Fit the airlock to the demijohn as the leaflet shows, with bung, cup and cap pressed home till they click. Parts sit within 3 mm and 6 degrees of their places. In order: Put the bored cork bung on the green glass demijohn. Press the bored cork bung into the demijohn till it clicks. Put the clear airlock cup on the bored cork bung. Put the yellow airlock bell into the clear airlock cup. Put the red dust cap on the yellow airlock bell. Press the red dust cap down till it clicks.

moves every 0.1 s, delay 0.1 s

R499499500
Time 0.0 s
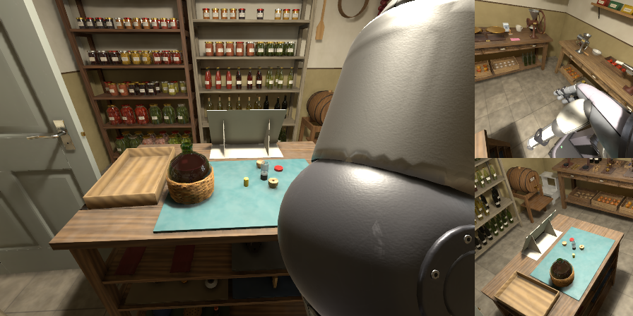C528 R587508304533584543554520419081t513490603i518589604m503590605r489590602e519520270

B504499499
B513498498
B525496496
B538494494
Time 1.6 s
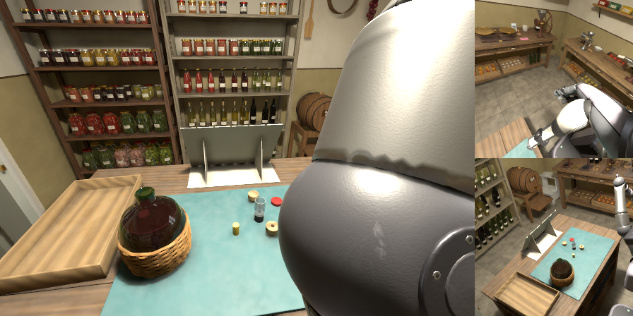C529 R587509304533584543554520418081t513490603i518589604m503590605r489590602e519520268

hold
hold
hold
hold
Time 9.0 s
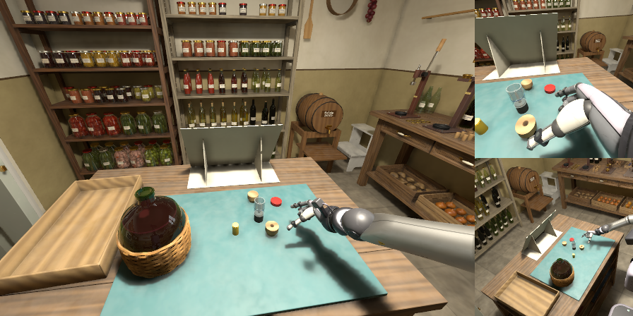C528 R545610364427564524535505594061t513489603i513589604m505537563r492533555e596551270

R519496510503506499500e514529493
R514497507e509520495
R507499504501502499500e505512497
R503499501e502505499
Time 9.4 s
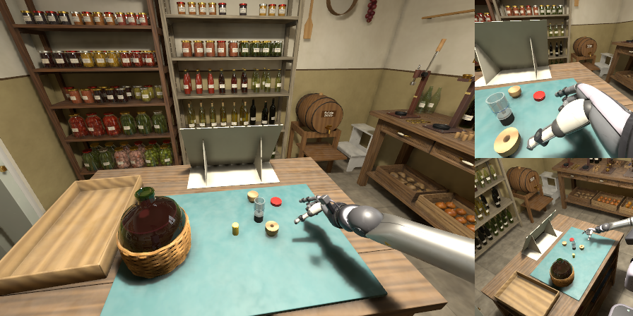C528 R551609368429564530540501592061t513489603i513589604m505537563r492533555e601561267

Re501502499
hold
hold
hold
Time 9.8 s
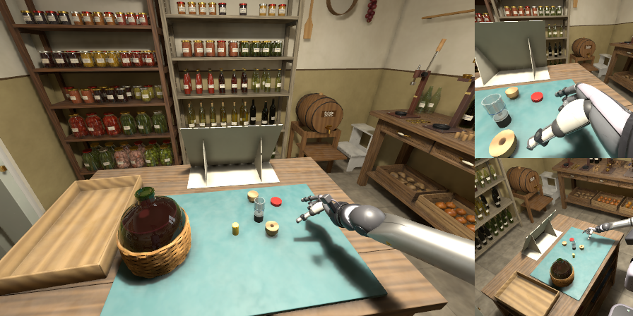C528 R553609369430564531541500591061t513489603i513589604m505537563r492533555e602562267

R497501499
R491504497499500500500
R483510493496499500500e501507503
R474516488494498500500e501512506
R468520484493498500500e502517506
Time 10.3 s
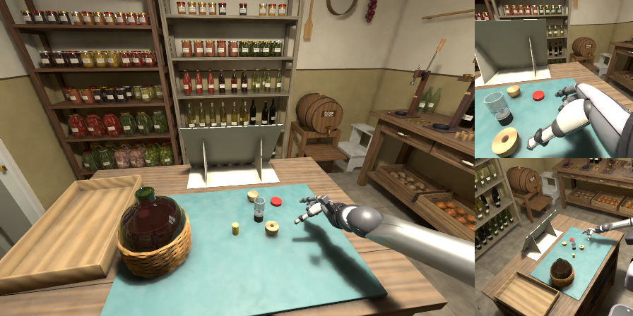C528 R551610368430564530541501591061t513489603i513589604m505537563r492533555e602563268

R466520481494500499500e502522506
R469517481496503499500e504524502
R476511482499507499500e504525500
R484503485502510500500e505525497
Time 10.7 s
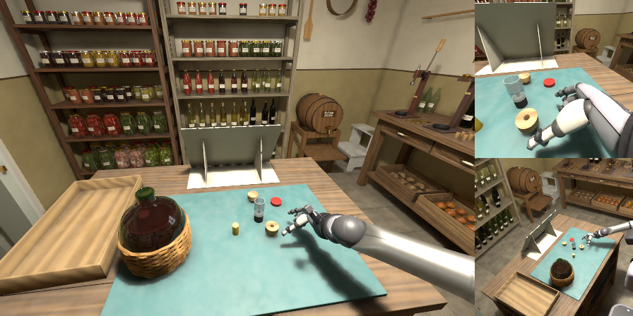C528 R542617363430566525540507591061t513489603i513589604m505537563r492533555e603570269

R492496488505512501500e506522493
R498491491507512501500e506518492
R502488493507512501500e505514492
R504488495506509501500
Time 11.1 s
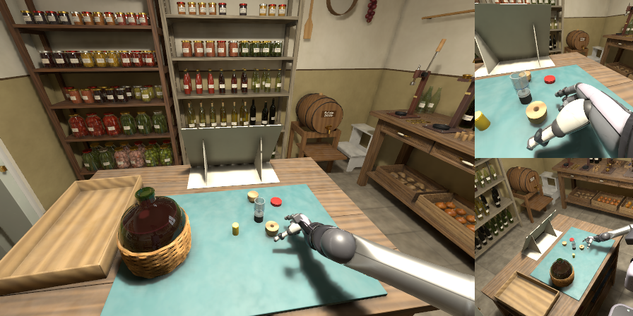C528 R537618359433565536551505586061t513489603i513589604m505537563r492533555e604577268

R503491497505506501500
hold
hold
hold
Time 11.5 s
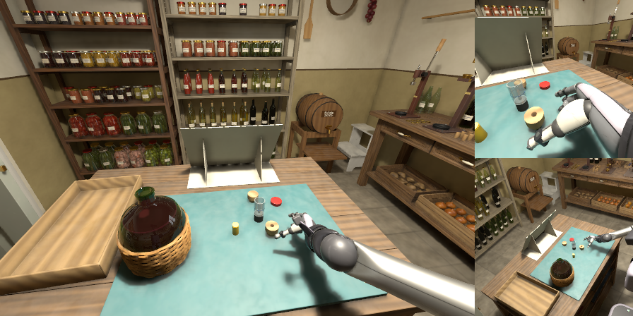C528 R538614358436562546558500581061t513489603i513589604m505537563r492533555e605579266

hold
R495506503t500505501i500495501
R492512506t500512501i500489501
R489516509t500508501i500492501
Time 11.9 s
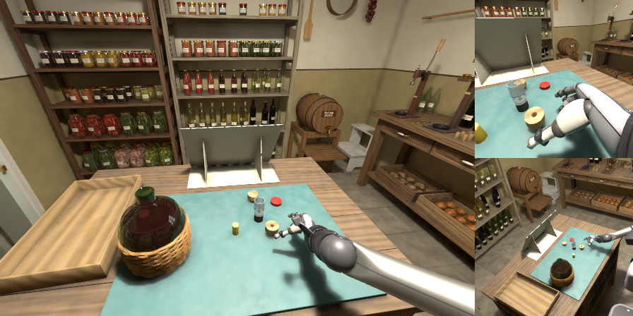C528 R537615358436562546558500581056t513492604i513585605m505537563r492533555e605579266

R488516510499501500500t500505500i500494500
R488514509i500498500
R488511508t500512501i500487501m500500499r500500499
R489508507t500503500i500498500r500501500
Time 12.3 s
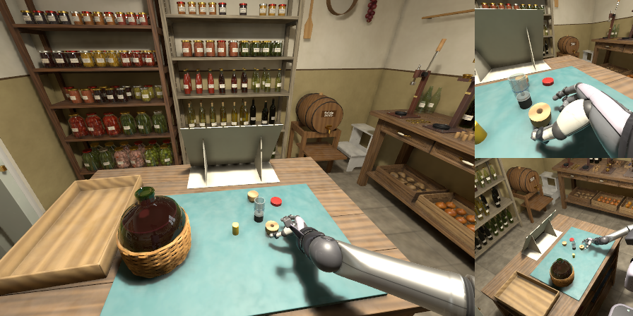C528 R534620362436562546559501581044t513500604i513577605m505537563r492533555e602576272

R489506506t500512500i500488500r500500499
Rt500497499i500505499r500500501
R495501502m500500501
Ri500507500
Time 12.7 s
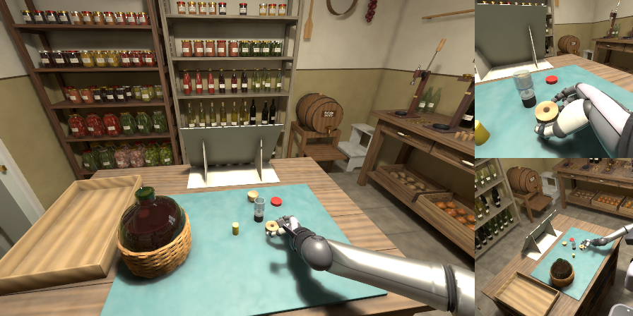C528 R531622364436562546559501581034t513507605i513571605m505537562r492534555e600575277

R499500500
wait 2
Rt500507501i500496500
hold
Rt500505500i500496500
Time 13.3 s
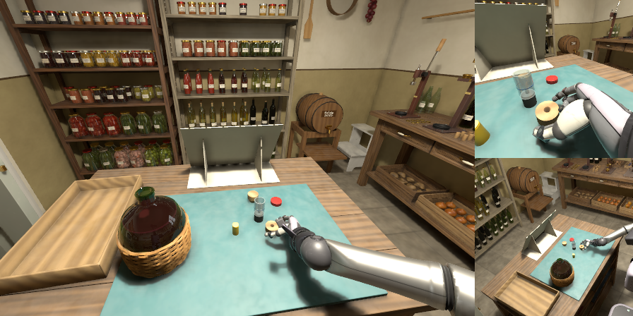C528 R531622364436562546559501581037t513506605i513574606m505537563r492534556e599575278

Ri500496500
Rt500501500i500496500
Rt500503500i500496500
Rt500504500i500496500
Ri500495500
Rt500504500i500495500
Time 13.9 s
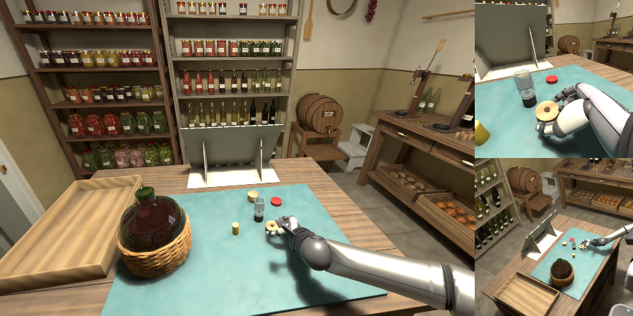C528 R531622364436562546559501581027t513512605i513566606m505537563r492534556e599575278

Rt500504500i500494500
Rt499500500i500499500
Rt500505499i500494499m500500499r500500499
Rt501511498i501489497m500500497r500500497
Rt501515498i501486497
R498493499m500500497
R496482498t501515497i502486497m500500497r500500498
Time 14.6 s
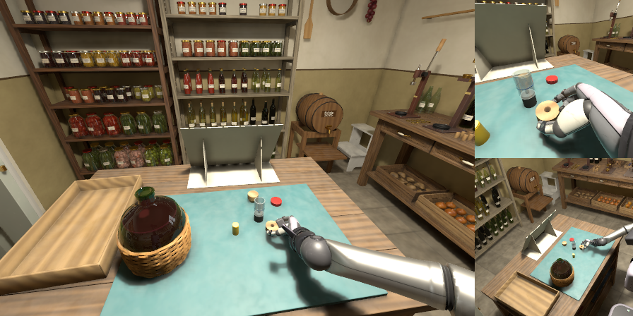C528 R531622364436562546559501581023t513514604i513562605m505537560r492534553e599575278

R489469496500499500500r500500498
R479458492500497500500m500500497r500500498e499490500
R470452489500495500500e495486504
R463450486500494499500m500500498r500500498e492483508
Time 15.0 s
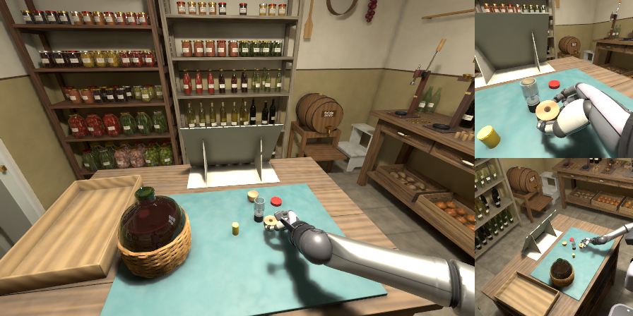C528 R528614363436562545558501581022t513515604i513562605m505537557r492534551e599573277

R460450484500494499500m500500498e489479510
R457452482500494500500
R455455481500494500500m500500498r500501498
R452457481500494500500
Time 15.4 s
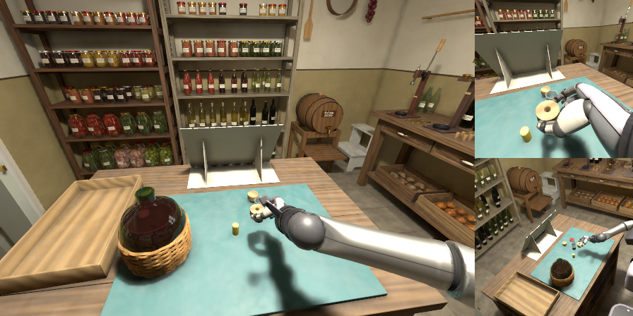C528 R516598358433562541553501585022t513515604i513562605m505537554r492534549e596566280

R450460481500493500500
R448462481500493500500
R447464482500494500500m500501499r500501499
R445466482500494500500
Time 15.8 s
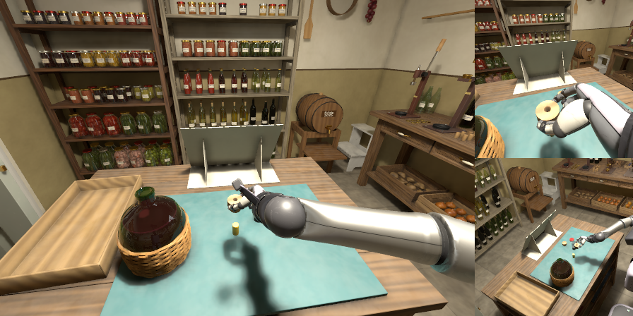C528 R500585352430562536546501589022t513515604i513562605m505537553r492535548e588556285

R444467483500494500500
R442469484500493500500e459474514
R443470486500494500500e458477513
R445473489500494500500
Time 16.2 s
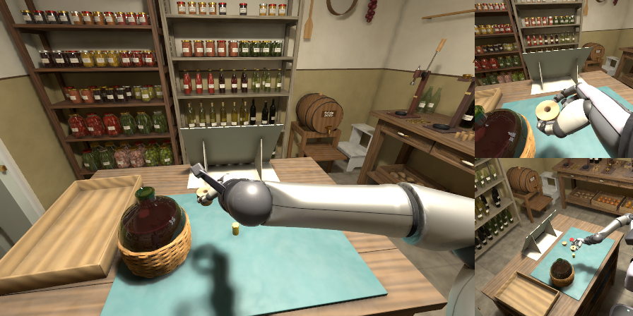C528 R481574346428562531540501592023t513515604i513562605m505538552r492536547e576546290

R451477492
R460482495500497501500
R473488498
R486493499
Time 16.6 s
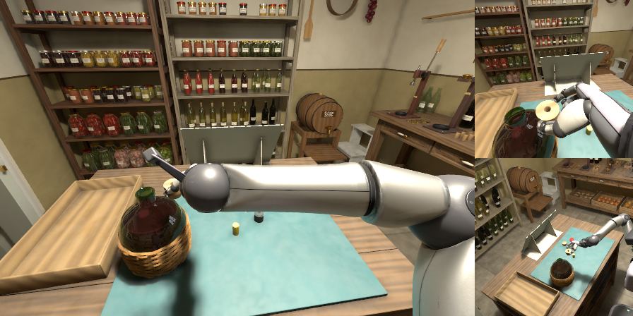C528 R467567343427563527536501593023t513515604i513562605m505538552r492536547e562540293

R494497499
hold
hold
hold
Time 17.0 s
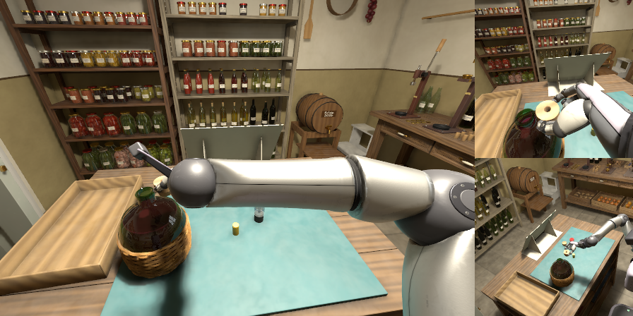C528 R461565343426562527535501594023t513515604i513562605m505538552r492536547e559539294

R490499503
R480499507
R472500509
R470501510
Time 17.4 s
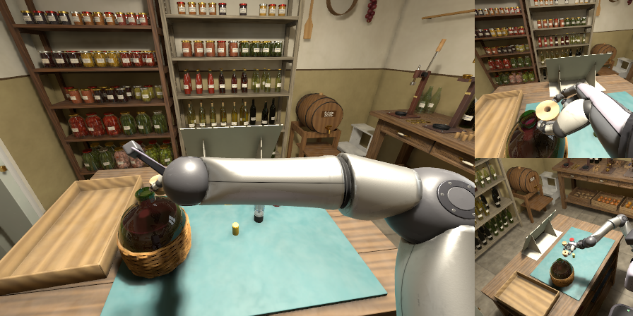C528 R458564345426562527535501594023t513515604i513562605m505538552r492536547e557539295

R472501509
R476502508t502515497i501485497r500501500
R480504506501500500500
R484507504
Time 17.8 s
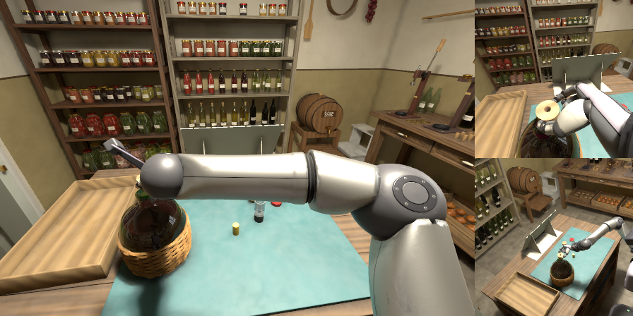C528 R449565348426562526535501594023t513515604i513562605m505538552r492536547e548539297

R489510502
R495512501
R498514500
R500514499
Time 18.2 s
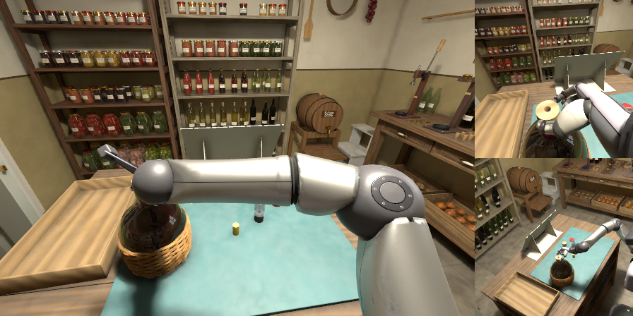C528 R446568349426562527535501594023t514515604i513562605m505538552r492537547e544540298

R499513500
hold
Rt499515497i501486497
hold
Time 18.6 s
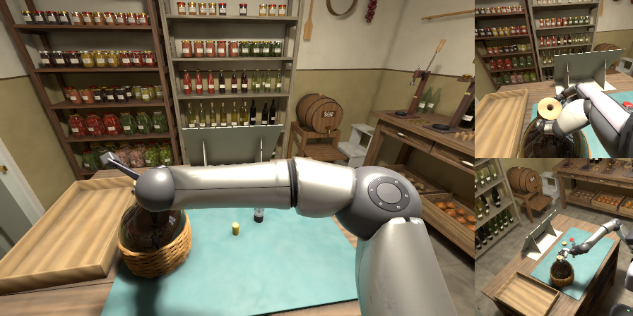C528 R446571349426561527535500594023t515514604i513562605m505538552r492537547e543541299

hold
R499500500
R499497500
R499496500499500497500t498515497
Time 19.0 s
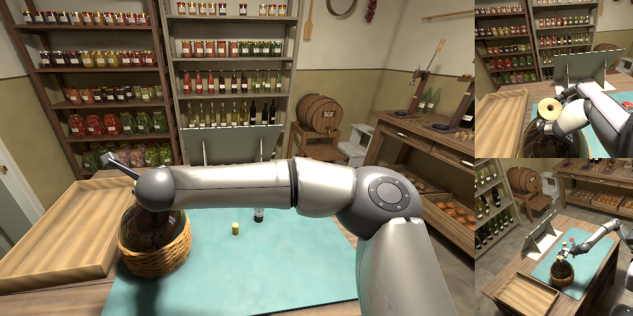C528 R446571349426561527535500594023t515514604i512562605m505538552r492537547e543540299

R499495500498500494500
R499494500496500489500
R498493500494500486500
R498493499493500485500
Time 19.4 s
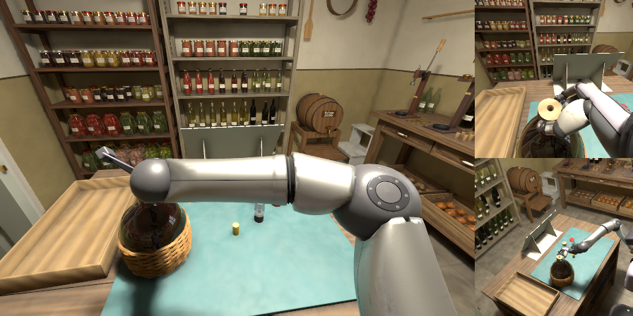C528 R446570349431568525535501594023t513514604i512562605m505538552r492537547e542539298

R498493498493500485500
R498495498494500487500
R499496498496500490500
R499498498
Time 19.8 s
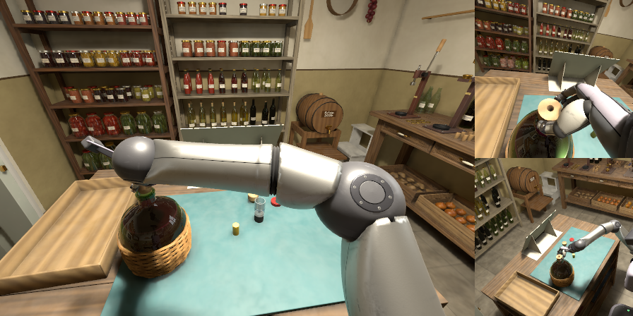C528 R446568349443580520535502594023t512514604i512562605m505538552r492537547e536538296

hold
R500499499499500499500
hold
hold
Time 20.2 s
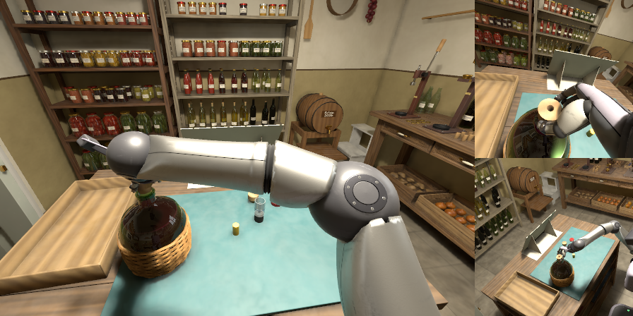C528 R446568348446582518535502594023t512514604i512562605m505538552r492537547e534537296

hold
R499500499501500503500
R499501498501500505500
R499504499
R499507499
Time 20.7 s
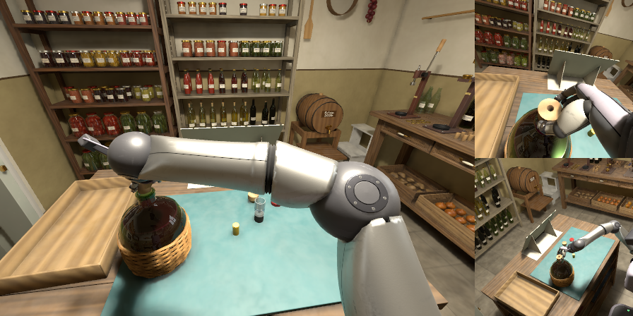C528 R446568348444581518535503594023t512514604i512562605m505538552r492537547e535537296

R499510499
R499511499
R500508499
hold
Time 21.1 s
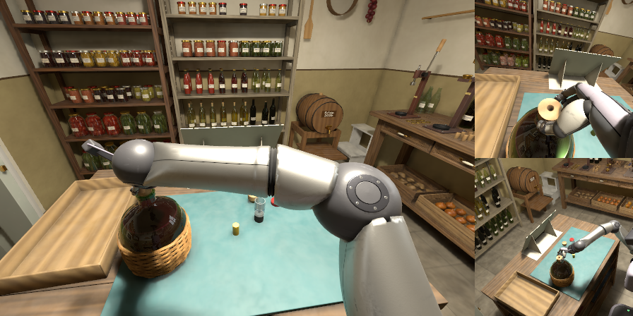C528 R446571348442580519535503594023t513515604i512562605m505538552r492537547e536538297

hold
hold
Rt500511498i502489498
Rt500504500i501496500
Rt500499500i500501500
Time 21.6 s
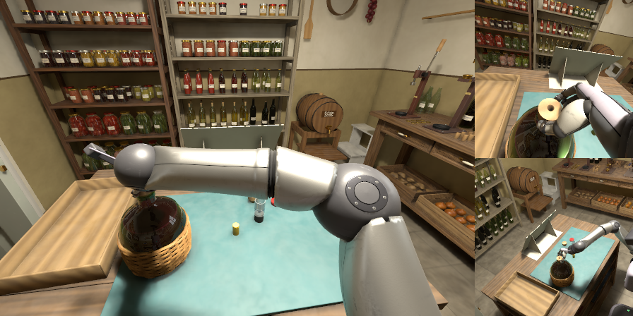C528 R446572348443580519535504594023t513515604i512563605m505538552r492537547e536538297

Rt500498500i499502500
Rt500497500i499503500
Rt500496500i500503500
Rt500490500i500510500m500499504r500499504
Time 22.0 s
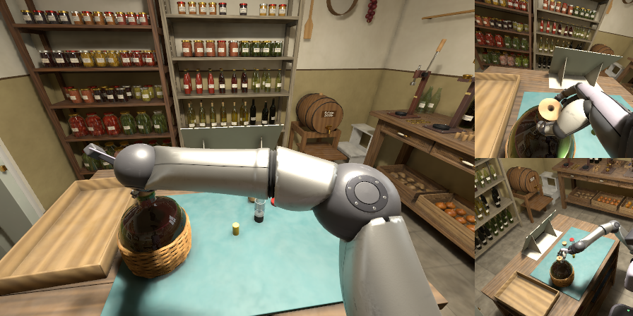C528 R446572348443580519535504594027t513512604i512566605m505538552r492537547e536538297

Rm500498506r500497505
Rt500494500m500499506r500498506
Rm500500505r500499504
R500498499m500500504r500500503
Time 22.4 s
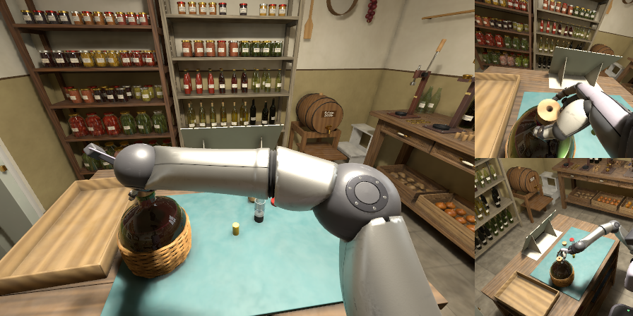C528 R446572348443580519535504594039t513504604i512575606m505536558r492534552e536538297

R503492498501500502500i501500500m500500503r500500502
R508485496502500504500
R514481494505500509500
R518481493507500513500
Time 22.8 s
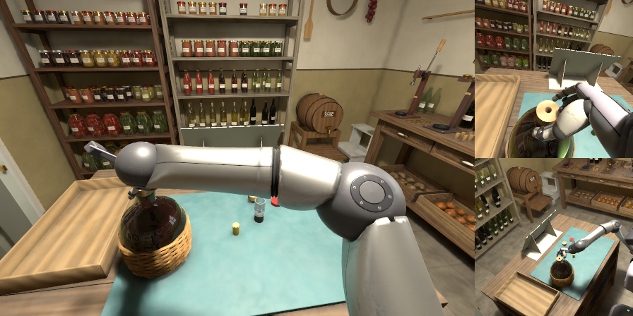C528 R447570348441579519535503594040t513503604i513575606m505536562r492534555e538538296

R520483492508500516500
R520486492508500517500
R516490493507499514500
R512493494505499510500
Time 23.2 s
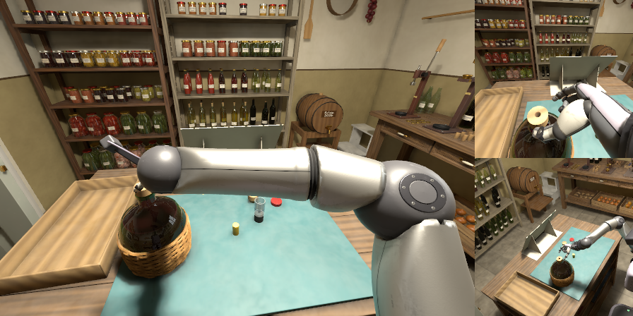C528 R453564346429566526535501594040t513503604i513575606m505536562r492534555e549537295

R506496496
R502498498501500503500
hold
hold
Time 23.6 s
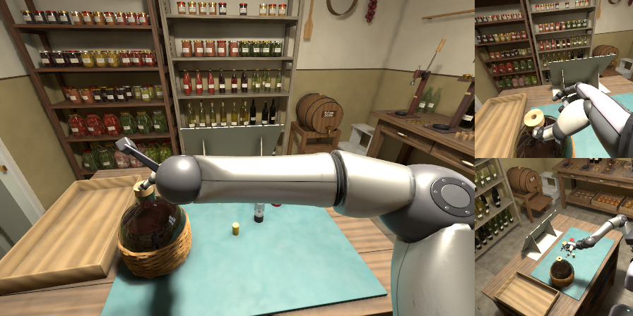C528 R456562345424558528534500594040t513503604i513575606m505536562r492534555e554537294

hold
Ri500501500
Rt513508501i500508499m500500505r500499501
Rt537528495i503519495m499508526r500499513
Rt546549481i506533485m498544543r497521540
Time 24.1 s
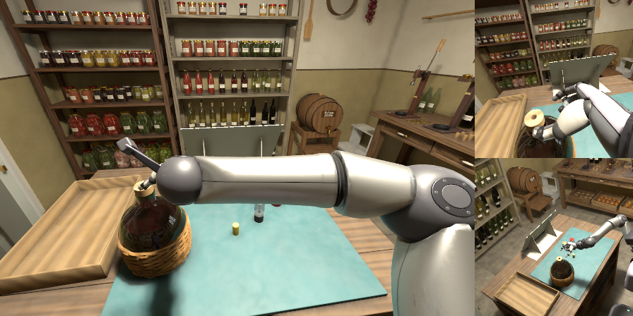C528 R456562345423558528534500594041t513503604i513576605m505536562r492534555e555537294

Rt531562466i507532482m498581525r494565540
Rt500560462i506522485m500579498r494582515
Rt486540474i504510492m501547483r497564489
Rt487519487i502506494r500528485
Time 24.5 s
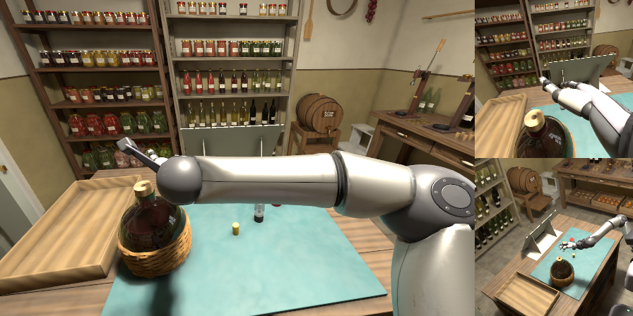C528 R456562345423558528534500594031t563568574i520614588m503609601r486590601e555537294

Rt495501501i498495505m500501499r500508493
Rt497488509i493470520m499469514r500484509
Rt490476512i492441523m500428504r503441511
Rt480466507i496437513m501422474r506421482
